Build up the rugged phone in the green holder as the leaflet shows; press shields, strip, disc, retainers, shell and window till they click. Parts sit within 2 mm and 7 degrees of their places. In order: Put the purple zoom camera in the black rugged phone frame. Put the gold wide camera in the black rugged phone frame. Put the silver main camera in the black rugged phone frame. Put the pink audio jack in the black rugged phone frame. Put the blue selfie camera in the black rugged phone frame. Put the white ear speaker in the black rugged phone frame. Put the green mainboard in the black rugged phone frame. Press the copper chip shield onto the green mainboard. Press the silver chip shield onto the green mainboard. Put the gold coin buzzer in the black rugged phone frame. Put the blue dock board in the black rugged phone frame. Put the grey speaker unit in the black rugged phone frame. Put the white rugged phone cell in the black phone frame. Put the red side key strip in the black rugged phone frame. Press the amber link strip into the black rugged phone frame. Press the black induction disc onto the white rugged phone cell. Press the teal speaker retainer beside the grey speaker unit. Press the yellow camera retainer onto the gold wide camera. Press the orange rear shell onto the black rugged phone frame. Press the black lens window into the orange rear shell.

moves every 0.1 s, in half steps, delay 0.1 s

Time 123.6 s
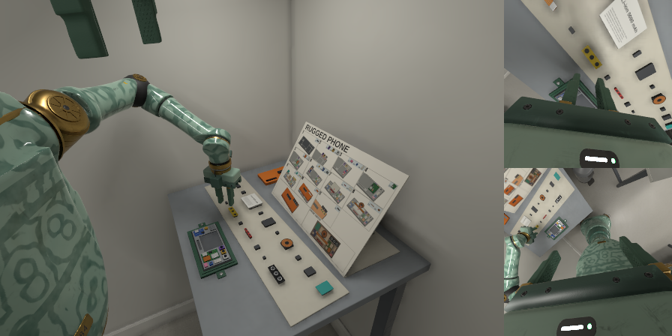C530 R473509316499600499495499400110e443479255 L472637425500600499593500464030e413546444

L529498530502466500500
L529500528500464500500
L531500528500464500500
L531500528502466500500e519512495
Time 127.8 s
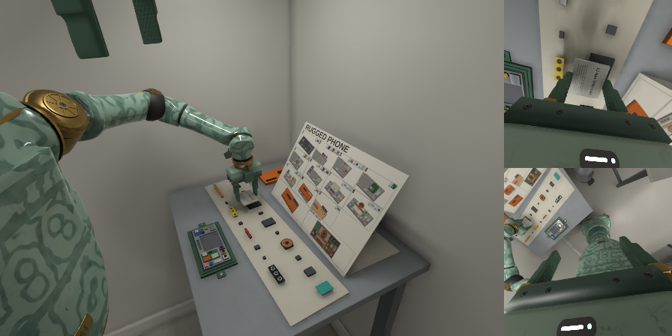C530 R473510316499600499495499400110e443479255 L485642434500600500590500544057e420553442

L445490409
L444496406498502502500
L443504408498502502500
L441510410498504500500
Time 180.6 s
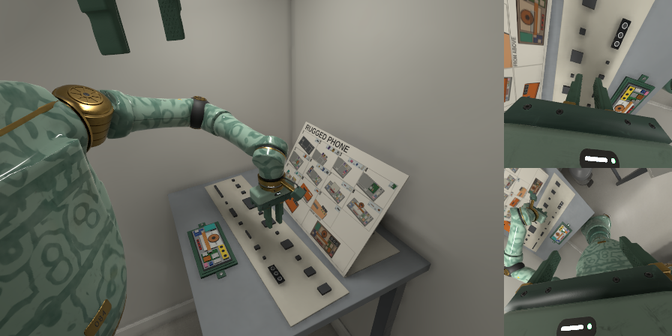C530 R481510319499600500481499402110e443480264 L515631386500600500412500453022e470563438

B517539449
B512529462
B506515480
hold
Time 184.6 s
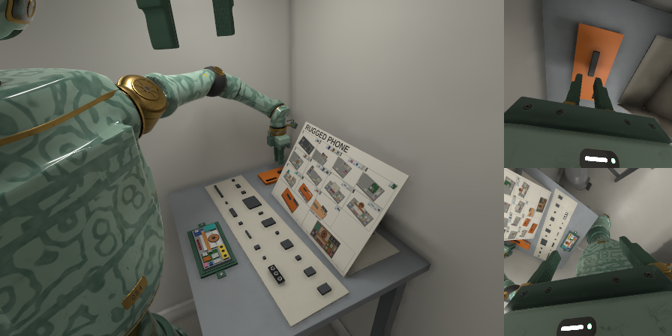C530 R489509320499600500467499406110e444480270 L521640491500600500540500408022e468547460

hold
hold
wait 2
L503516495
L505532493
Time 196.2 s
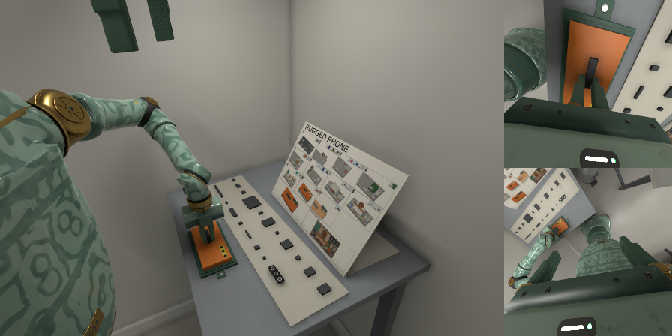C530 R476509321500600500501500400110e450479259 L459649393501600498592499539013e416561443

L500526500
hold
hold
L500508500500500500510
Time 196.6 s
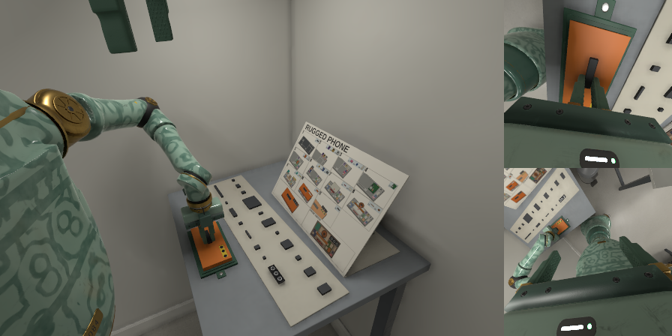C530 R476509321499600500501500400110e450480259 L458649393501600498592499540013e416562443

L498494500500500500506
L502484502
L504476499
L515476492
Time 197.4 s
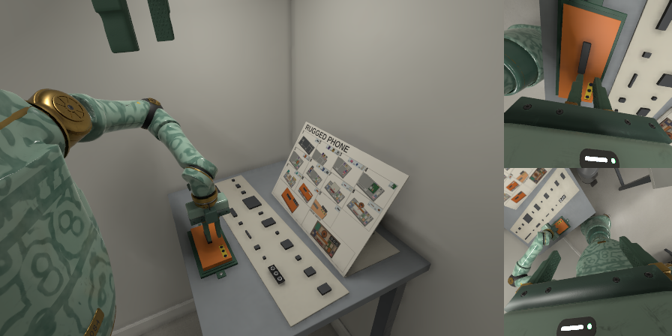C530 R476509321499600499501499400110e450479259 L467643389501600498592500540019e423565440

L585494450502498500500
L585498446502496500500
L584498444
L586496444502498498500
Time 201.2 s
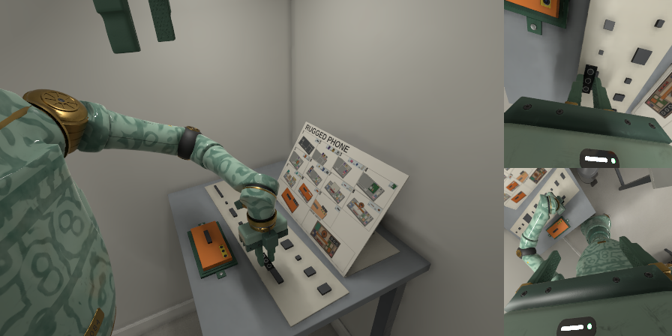C530 R476510321499600500501500400110e450479259 L497641367501600500590499543019e448577420

L415496552500504502500
L411508551500504502500
L418514543500504502500
L433516535
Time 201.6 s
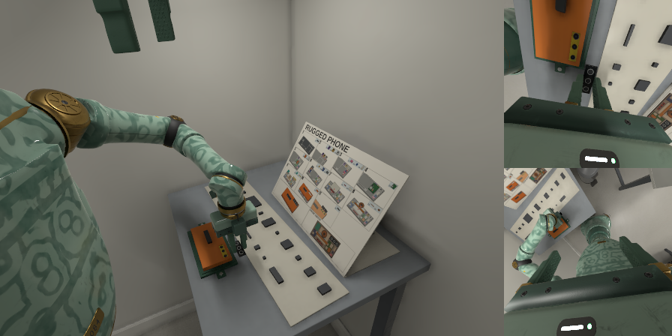C530 R476510321499600499501500400110e450479259 L478642378500600500591499541019e433573433

L451516524500502500500
L466514516
L481510509
L492506503
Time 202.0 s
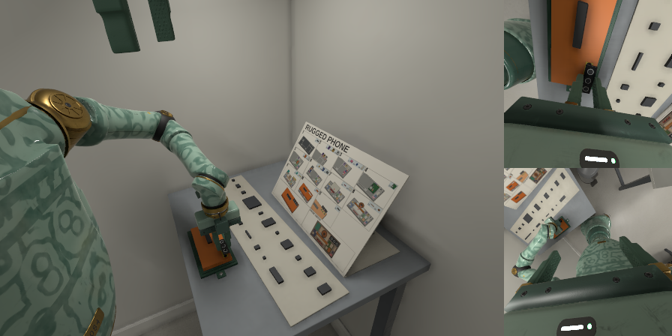C530 R476509321499600499501499400110e450479259 L470645382501600500592499540019e427571436

hold
hold
hold
L500506498498500500490
L499514496e508502497
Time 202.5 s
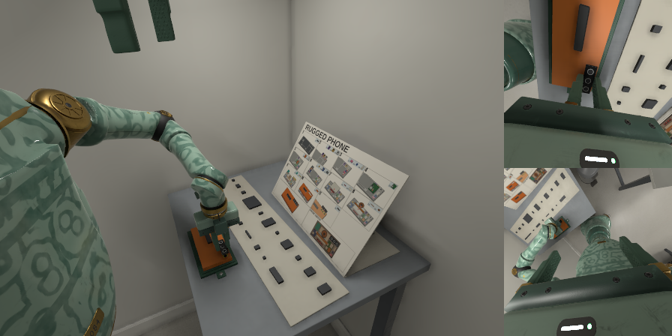C530 R476509321499600499501499400110e450479259 L470646382500600500592499540019e427571436

L499516496500502500500
L502510498
L500508500
L500508498
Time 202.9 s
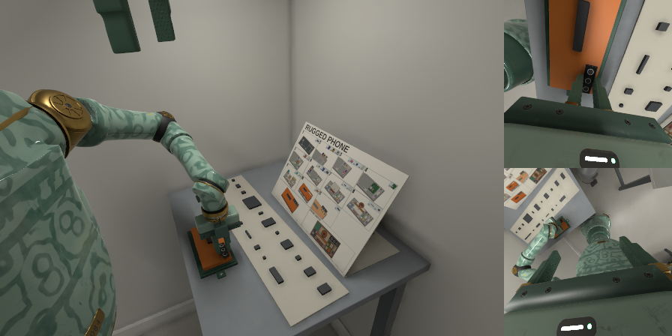C530 R476509321499600499501499400110e450480259 L470649382500600500592500539019e428572436

L500512498
L500514500
L500512498
hold
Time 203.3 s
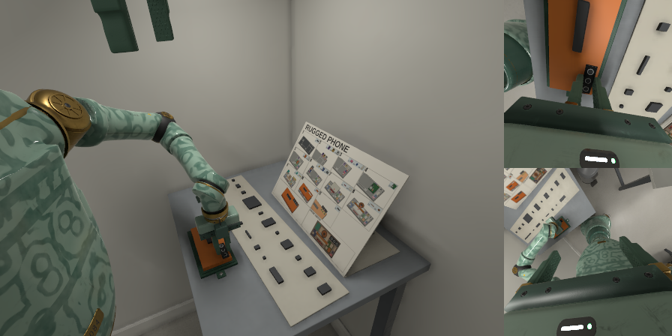C530 R476509321499600499501499400110e450480259 L470649382500600500592500539019e428572436

hold
L500506498500500500526
L500500498
hold
L498496500
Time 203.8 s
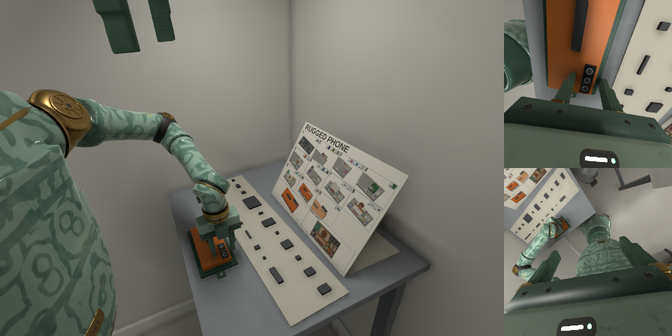C530 R476510321499600499501499400110e450480259 L471649382500600500592500539045e428572435

L498490500
L500480500
L502468500
L500454500
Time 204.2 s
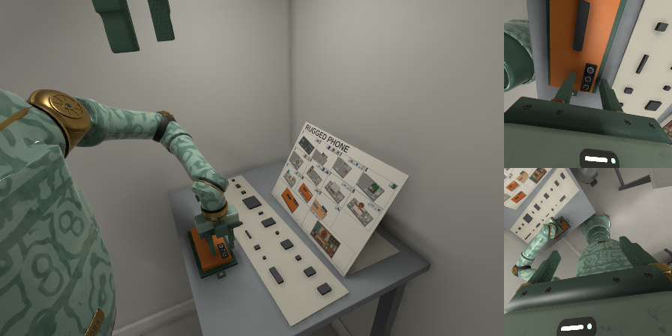C530 R476509321499600499501499400110e450480259 L470646382500600500592500539045e428570436

L501436504
L503420504
L502406502
L500400500
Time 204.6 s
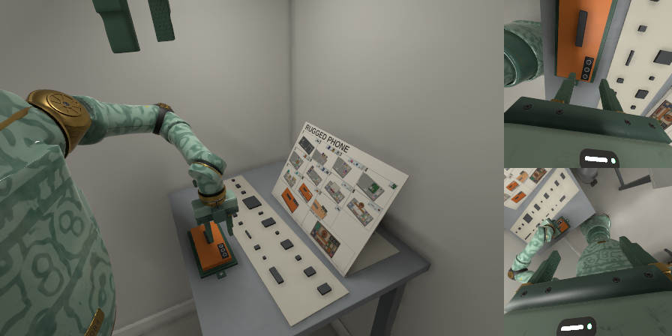C530 R476509321499600499501499400110e450480259 L471631382501600500592499539045e428563439

L498410500
L496428499
L498450498
L498466498
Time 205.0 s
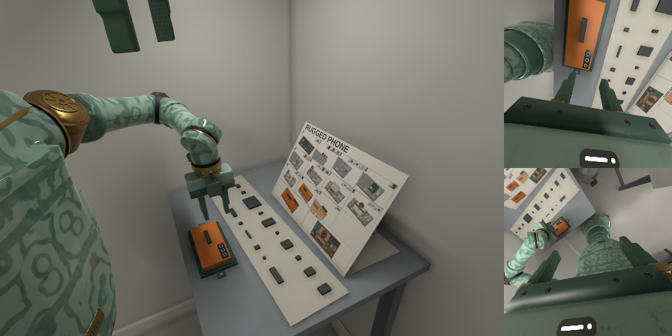C530 R476509321499600499501499400110e450480259 L470612382501600500592500539045e428557441

hold
L500496500
hold
hold
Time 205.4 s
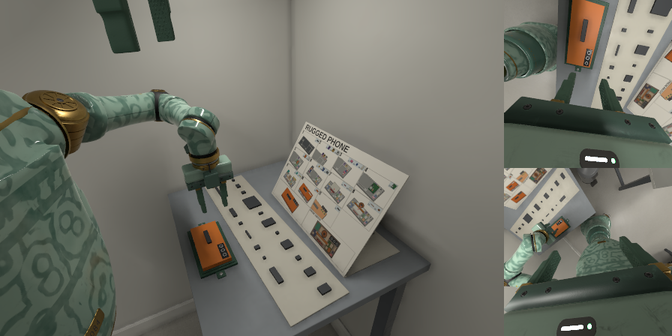C530 R476509321499600499501499400110e450480259 L470609382500600500592500539045e428556441

hold
hold
hold
hold
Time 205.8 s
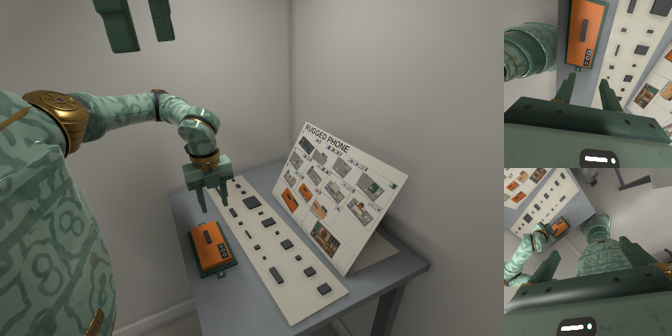C530 R476509321499600499501499400110e450480259 L470609382500600500592500539045e428556441

hold
hold
hold
hold
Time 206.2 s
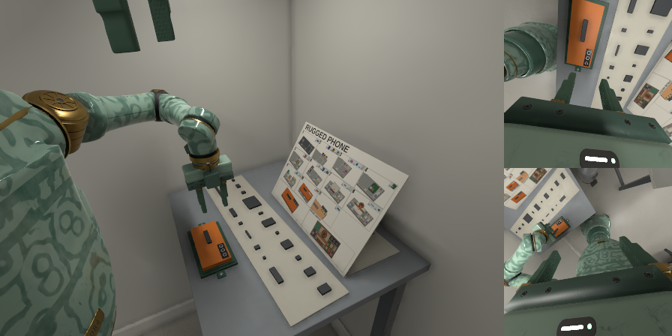C530 R476509321499600499501499400110e450480259 L470609382500600500592500539045e428556441

done
